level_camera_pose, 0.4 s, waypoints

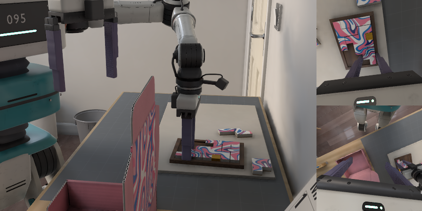R -148 210 806, 0 100 0, 64 0 77, 128. L 79 459 987, 0 100 0, -20 0 -98, 52. Base. Camera 491, 0 32 95, 100 0 0
R463552451500600500564500577128 L520615497500600500480500402052 B500500500

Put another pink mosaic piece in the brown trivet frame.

L521610498499600500481500402052 B499500500
